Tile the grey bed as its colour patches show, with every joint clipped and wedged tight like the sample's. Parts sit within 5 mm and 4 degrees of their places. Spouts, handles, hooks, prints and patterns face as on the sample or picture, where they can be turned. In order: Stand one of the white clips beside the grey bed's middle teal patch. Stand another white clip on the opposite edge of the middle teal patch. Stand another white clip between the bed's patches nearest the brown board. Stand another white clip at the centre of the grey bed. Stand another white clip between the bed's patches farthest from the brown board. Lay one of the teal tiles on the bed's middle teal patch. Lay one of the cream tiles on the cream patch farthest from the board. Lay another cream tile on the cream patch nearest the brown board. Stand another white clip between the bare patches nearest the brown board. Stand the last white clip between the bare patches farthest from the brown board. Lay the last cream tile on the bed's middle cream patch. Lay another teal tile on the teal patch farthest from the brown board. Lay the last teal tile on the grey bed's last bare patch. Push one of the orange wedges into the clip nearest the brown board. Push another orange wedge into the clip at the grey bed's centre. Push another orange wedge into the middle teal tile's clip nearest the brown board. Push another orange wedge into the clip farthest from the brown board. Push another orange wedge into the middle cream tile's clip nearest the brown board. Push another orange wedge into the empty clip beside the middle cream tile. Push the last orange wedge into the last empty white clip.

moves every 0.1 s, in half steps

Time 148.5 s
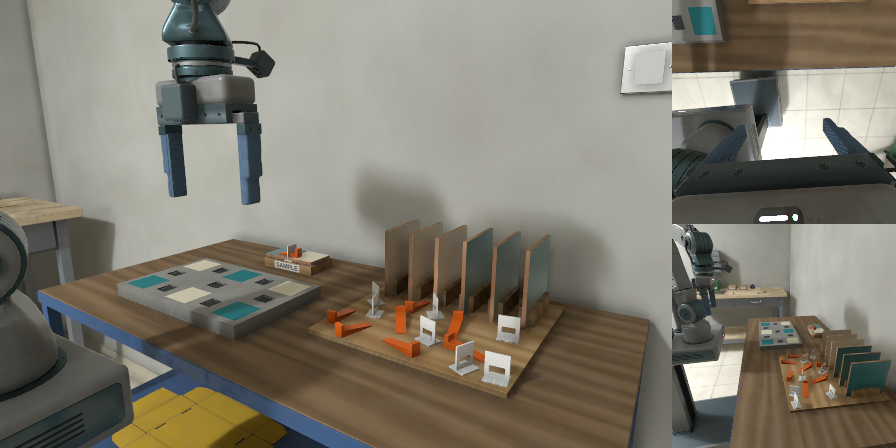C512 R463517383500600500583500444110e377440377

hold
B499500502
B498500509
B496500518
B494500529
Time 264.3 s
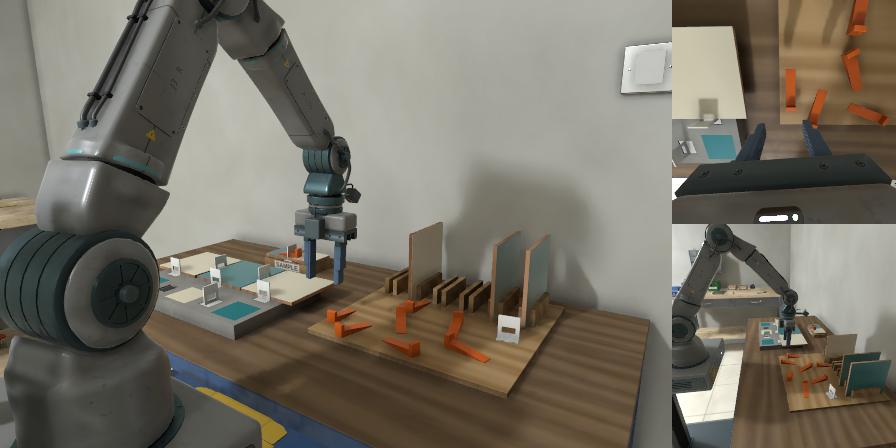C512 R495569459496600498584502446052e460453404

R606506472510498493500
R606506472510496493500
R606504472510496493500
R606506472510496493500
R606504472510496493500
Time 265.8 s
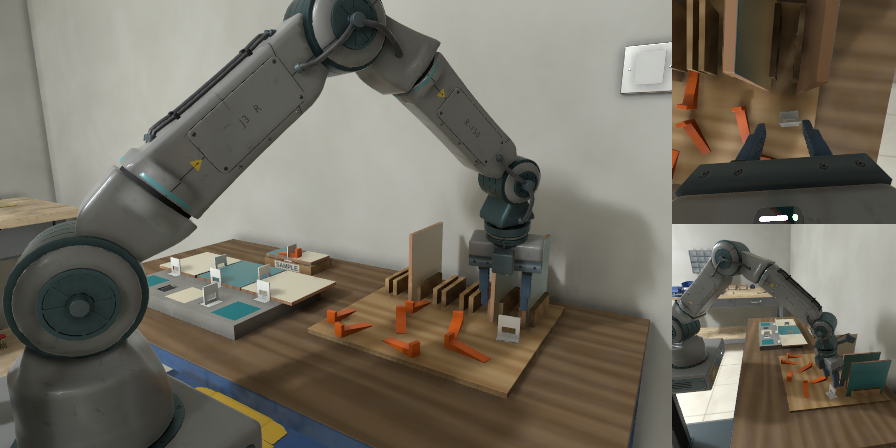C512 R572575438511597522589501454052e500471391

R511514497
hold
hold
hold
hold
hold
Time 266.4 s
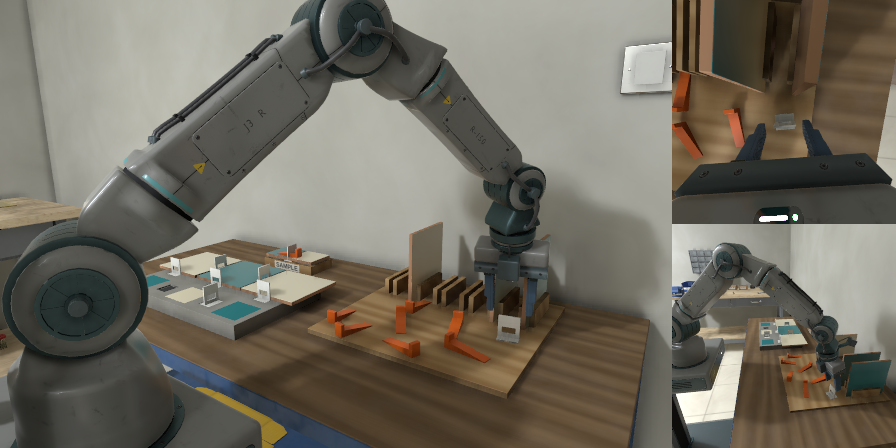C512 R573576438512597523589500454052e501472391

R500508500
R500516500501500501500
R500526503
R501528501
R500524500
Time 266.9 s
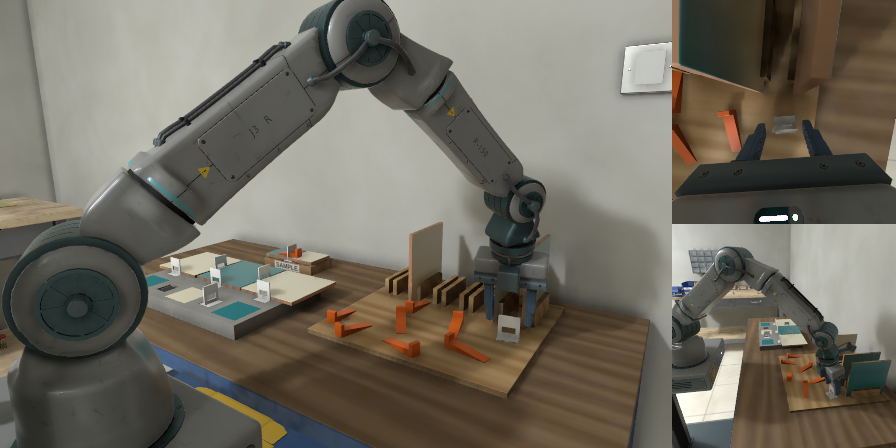C512 R574582438511597524589501454052e503474391

R499516499
R500508500
hold
hold
R500500500500500500460
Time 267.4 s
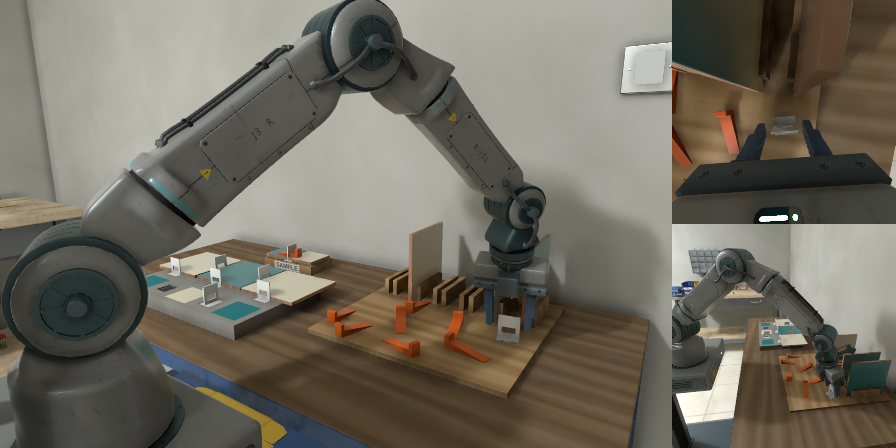C512 R573583438511597524589501454052e504475391

R500500500500500500460
R500500500500500500460
R500500500500500500490
R500500500500500500490
R500500500500500500490
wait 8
R500490500
R497474500
R491450503
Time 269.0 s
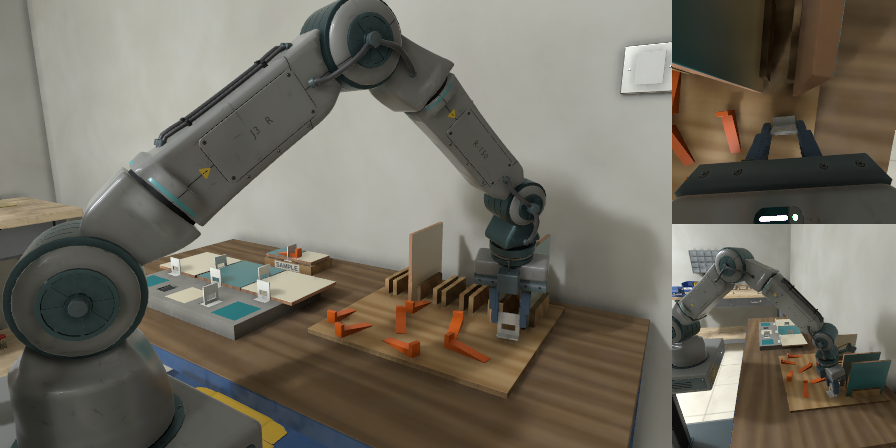C512 R573581438511597524589501454035e503474391

R479436507500496500500
R452440519500488500500e455456502
R422458529500480500500e448454504
R402478537500476500500e448456501
R393490537499476501500e452462499
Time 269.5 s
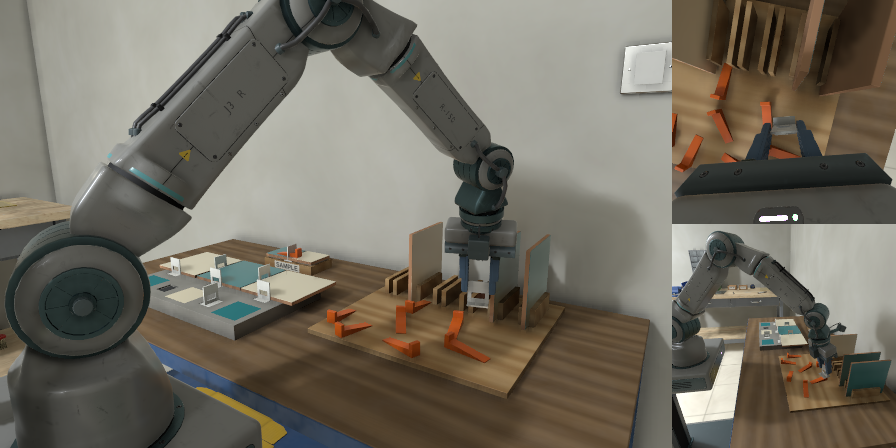C512 R558569444509596525594501466035e491463391

R392496538499476501500
R392496538500474500500
R392496538500474500500
R393496537500474500500
R393496540501474501500
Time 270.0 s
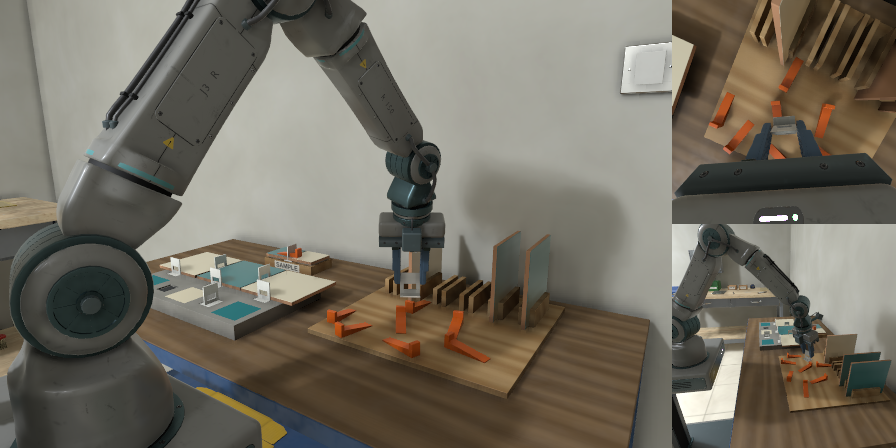C512 R530568454503597526599500488035e479455391

R392496538500476503500
R392496538499476501500
R391496540500474500500
R392496538500474500500
R395494538500474500500
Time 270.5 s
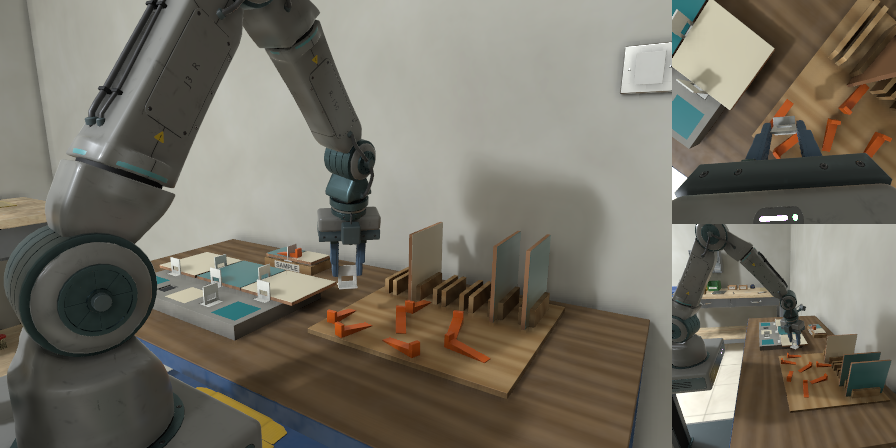C512 R501567464497597526599500512035e469451393

R393496540500476500500
R392496538501476501500
R393496537501474501500
R393496537500474500500
R392496538500474500500
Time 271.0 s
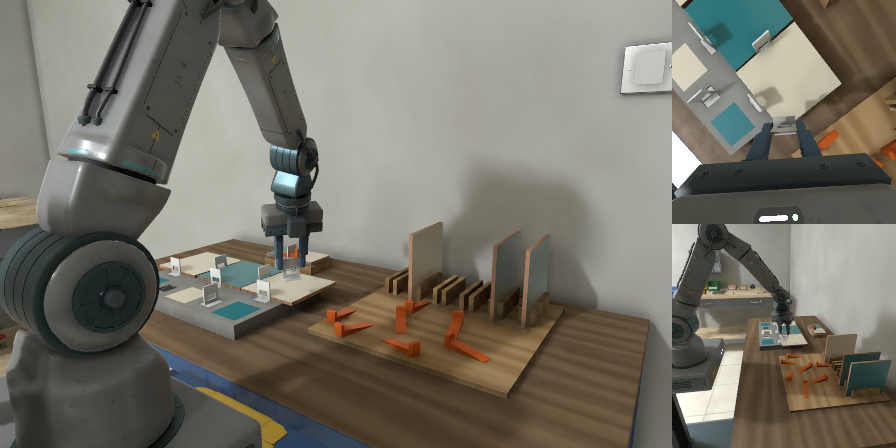C512 R472566474491597524594500534035e461450397

R392496538500474500500
R393496537501476501500
R392496538501476501500
R393496537500474500500
R393496537500474500500
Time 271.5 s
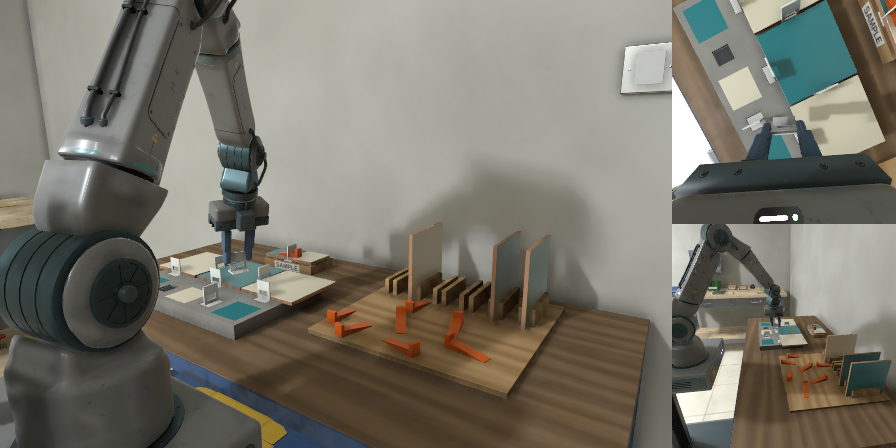C512 R444564485485597522583500555035e454452404

R393496537500474500500
R393496537500476500500
R395498538500476500500
R398504535501476501500
R408518531501478501500
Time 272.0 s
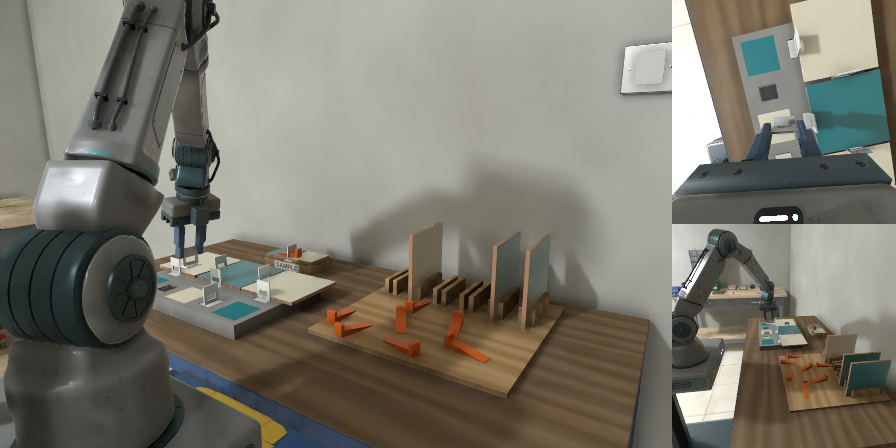C512 R416564494481597518569500573035e445457415

R422532526500482500500
R446542519500488500500
R470546510500492500500
R489538503
R496524501
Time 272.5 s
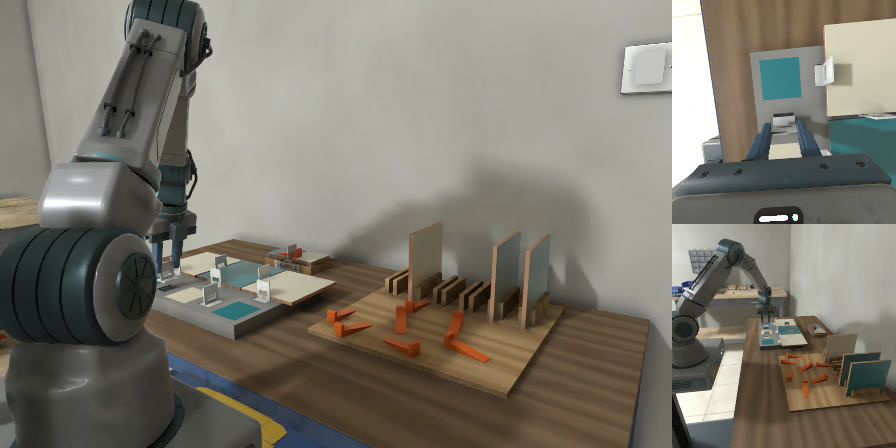C512 R403574499479597515561500580035e441464425

R500510500
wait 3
R500500500
hold
hold
R497506500
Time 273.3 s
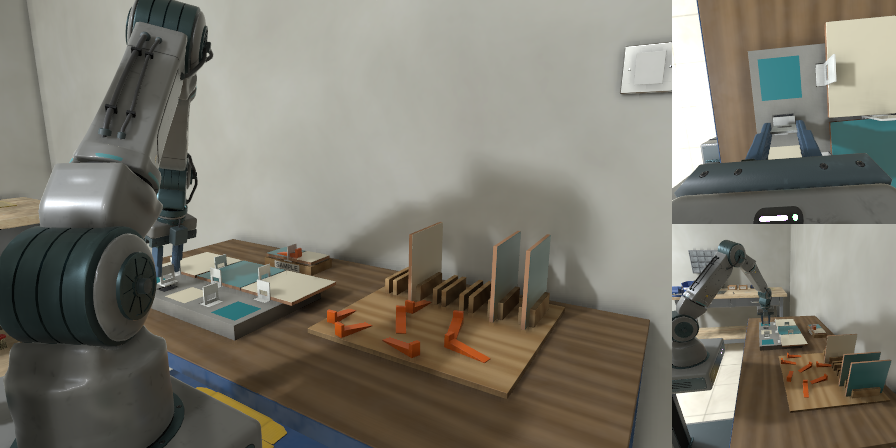C512 R403576499479597515561500579035e441465425

R497512500
R497514500
R499512501
R499508501
R499506501
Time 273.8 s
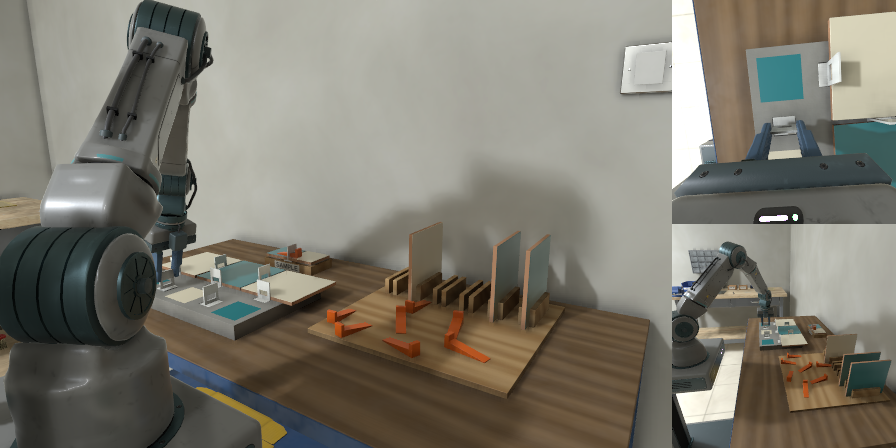C512 R402579499479597515561500579035e440467427

hold
R500502500
hold
hold
R500500500500500500515
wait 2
